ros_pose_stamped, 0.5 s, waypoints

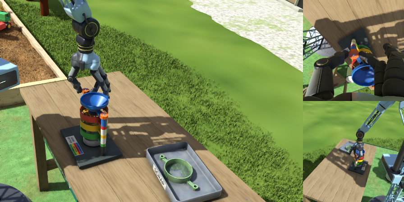R 305 450 984, 1 -1 -100, 86 51 0, 28, tips 0 -26 176, 30 94 177, 0 25 178, -30 98 175. Base. Camera 1096 -392 1652, -41 75 -52, 83 54 12
pose: {position: {x: 0.3048, y: 0.4497, z: 0.9841}, orientation: {x: 0.494, y: 0.870, z: -0.001, w: 0.004}}
gripper: {position: 0.0280}
thumb: {thumb_x: 0.0000, thumb_y: -0.0263, thumb_z: 0.1758}
index: {index_x: 0.0303, index_y: 0.0940, index_z: 0.1765}
middle: {middle_x: 0.0000, middle_y: 0.0250, middle_z: 0.1781}
ring: {ring_x: -0.0303, ring_y: 0.0978, ring_z: 0.1745}
base: {forward: 0.0000, left: 0.0000, turn_left: 0.000}

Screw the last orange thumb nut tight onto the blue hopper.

pose: {position: {x: 0.3048, y: 0.4495, z: 0.9844}, orientation: {x: 0.495, y: 0.869, z: -0.001, w: 0.004}}
gripper: {position: 0.0401}
thumb: {thumb_x: 0.0000, thumb_y: -0.0325, thumb_z: 0.1761}
index: {index_x: 0.0303, index_y: 0.1208, index_z: 0.1600}
middle: {middle_x: 0.0000, middle_y: 0.0312, middle_z: 0.1778}
ring: {ring_x: -0.0303, ring_y: 0.1202, ring_z: 0.1609}
